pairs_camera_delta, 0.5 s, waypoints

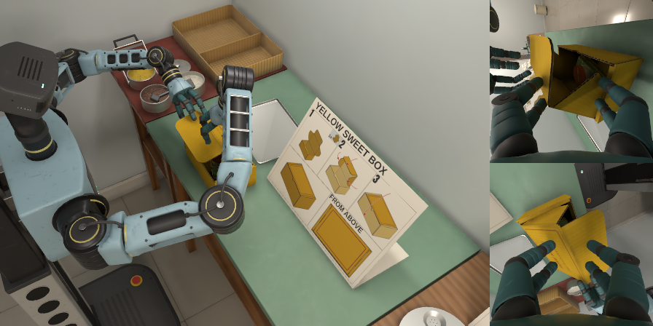R -70 -76 1197, -24 52 82, -96 -2 -27, 44, tips 19 -30 131, 19 30 131, -19 30 131, -19 -30 131. L -146 -131 1328, 51 86 -9, -25 25 94, 78, tips 19 46 131, 19 -47 131, -19 -45 131, -19 46 131. Base. Camera 1065, 0 -65 -76

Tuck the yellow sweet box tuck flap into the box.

R: position x=-37 y=-12 z=+33 rotation rx=-5.7 ry=-1.5 rz=-25.6 grip=-1 thumb thumb_x=+0 thumb_y=+0 thumb_z=+0 index index_x=+0 index_y=+0 index_z=+0 middle middle_x=+0 middle_y=+0 middle_z=+0 ring ring_x=+0 ring_y=+0 ring_z=+0 | L: position x=+0 y=+0 z=+1 rotation rx=+0.1 ry=-0.1 rz=+0.0 grip=-15 index index_x=+0 index_y=+7 index_z=+1 middle middle_x=+0 middle_y=+0 middle_z=+0 ring ring_x=+0 ring_y=+0 ring_z=+0 | base forward=+0 left=+0 turn_left=+0.0
